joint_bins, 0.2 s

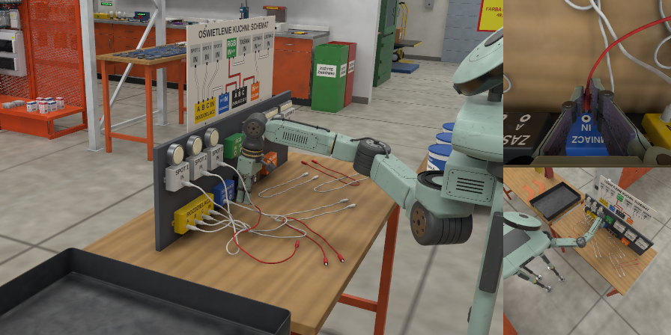R joints 54 96 -83 68 91 -93 14, 845 -215 55, 12 0 -99, -1 100 0, 11. Torso joints 577. Base. Camera 118 1287 729, 40 -86 -32, -90 -44 3

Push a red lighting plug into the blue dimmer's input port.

128 128 128 128 128 128 128 0 128 128 128 128
